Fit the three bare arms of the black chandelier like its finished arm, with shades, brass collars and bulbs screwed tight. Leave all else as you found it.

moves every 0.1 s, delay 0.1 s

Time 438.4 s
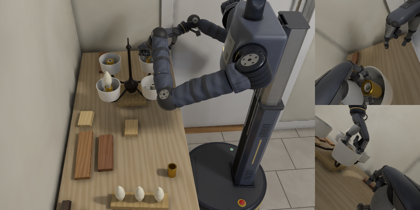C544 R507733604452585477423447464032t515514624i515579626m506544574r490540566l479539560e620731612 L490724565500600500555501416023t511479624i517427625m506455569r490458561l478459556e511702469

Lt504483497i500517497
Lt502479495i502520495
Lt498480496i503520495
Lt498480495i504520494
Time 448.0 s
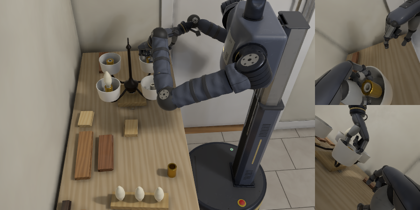C544 R507733604452585477423447464032t515514624i515579626m506544574r490540566l479539560e620731612 L490724565500600500555500416021t506477624i522428625m506455569r490458561l478459556e511702469

Lt508494499i494507499
Lt504484497i500517497
Lt503479495i502521495
Lt498480495i503520495
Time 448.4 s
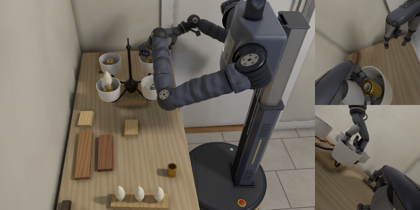C544 R507733604452585477423447464032t515514624i515579626m506544574r490540566l479539560e620731612 L490724565500600500555501416017t513476624i515431625m506455569r490458561l478459556e511702469

Li504520494
Lt497480495
Lt498478495i504521494
Lt499477495i503521493
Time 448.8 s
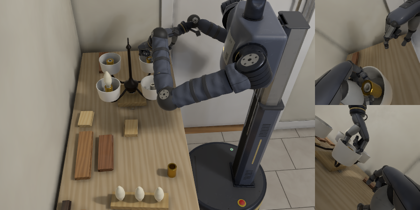C544 R507733604452585477423447464032t515514624i515579626m506544574r490540566l479539560e620731612 L490724565500600501555501416016t508475624i519432625m506455569r490458561l478459556e511702469

Lt501476495i503521493
Lt503476496i501522493
Lt505476497
Lt506477497i495521494
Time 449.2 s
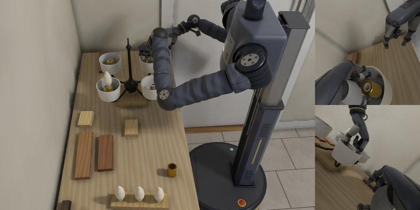C544 R507733604452585477423447464032t515514624i515579626m506544574r490540566l479539560e620731612 L490724565500600500555501416009t499470624i529437625m506455569r490458561l478459556e511702469

Lt497498500i503502500
Lt496501500i505499500
L499501500t497503500i504498500
Lt502505500i498494500
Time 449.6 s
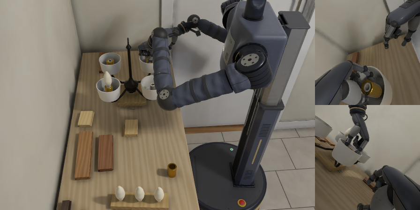C544 R507733604452585477423447464032t515514624i515579626m506544574r490540566l479539560e620731612 L490724565500600500555501416009t494470624i534437625m506455569r490458561l478459556e511702469

Lt510508500i490492500
Lt516509500i484491500
Lt516507500i485494500
Lt510498499i491503499
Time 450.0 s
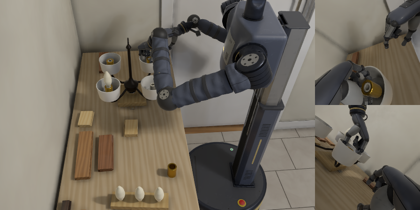C544 R507733604452585477423447464032t515514624i515579626m506544574r490540566l479539560e620731612 L490724565500600500555500416023t510479624i518427625m506455569r490458561l478459556e511702469

Lt505487497i497514497
Lt503479495i502521495
Lt498480495i503520495
hold
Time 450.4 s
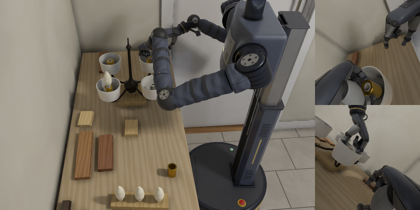C544 R507733604452585477423447464032t515514624i515579626m506544574r490540566l479539560e620731612 L490724565500600500555500416017t513475624i515432625m506455569r490458561l478459556e511702469

Lt497480495i504520494
Lt498479495i504520494
Lt499478495i505521493
Lt500477495
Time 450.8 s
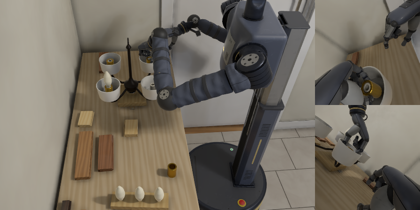C544 R507733604452585477423447464032t515514624i515579626m506544574r490540566l479539560e620731612 L490724565500600501555501416015t506474623i520433625m506455569r490458561l478459556e511702469

Lt502476496i502521494
Lt504476497i499521494
Li497521494
Lt497497500i504503500
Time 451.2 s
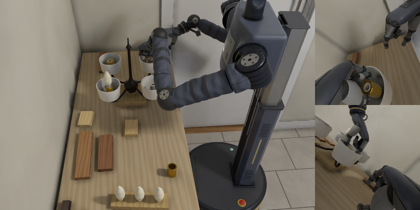C544 R507733604452585477423447464032t515514624i515579626m506544574r490540566l479539560e620731612 L490724565500600500555501416008t499469624i529438625m506455569r490458561l478459556e511702469

Lt496500500i505500500
Lt496501500i505499500
Lt499503500i500496500
Lt506507500i493492500
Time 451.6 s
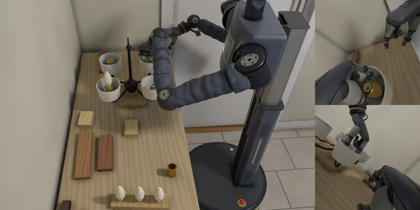C544 R507733604452585477423447464032t515514624i515579626m506544574r490540566l479539560e620731612 L490724565500600500555500416010t494470624i534437626m506455569r490458561l478459556e511702469

Lt514509500i486491500
Lt517508500i484493500
Lt513502499i489499499
Lt507492498i495509498
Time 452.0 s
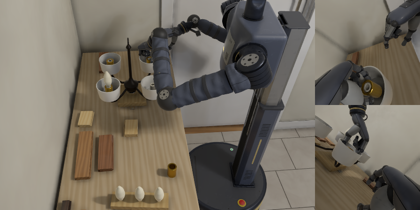C544 R507733604452585477423447464032t515514624i515579626m506544574r490540566l479539560e620731612 L490724565500600500555500416022t512479624i517428625m506455569r490458561l478459556e511702469

Lt503482496i500518496
Lt503479495i502521495
Lt498480495
Li504520494
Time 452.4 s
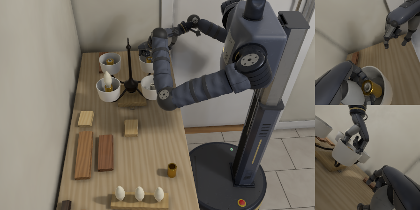C544 R507733604452585477423447464032t515514624i515579626m506544574r490540566l479539560e620731612 L490724565500600500555501416018t513476624i515431625m506455569r490458561l478459556e511702469

Lt497479495i505521494
Lt498478495i505521493
Lt500477495i504521493
Lt502476496i502521493
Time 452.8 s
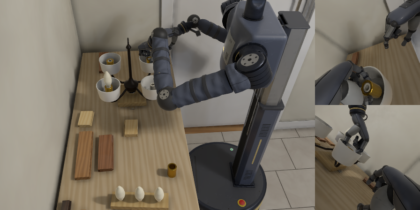C544 R507733604452585477423447464032t515514624i515579626m506544574r490540566l479539560e620731612 L490724565500600501555501416014t504474623i523434625m506455569r490458561l478459556e511702469

Lt504476497i500521494
Lt505477497i497521494
Lt507478497i495520494
Lt497499500i503501500
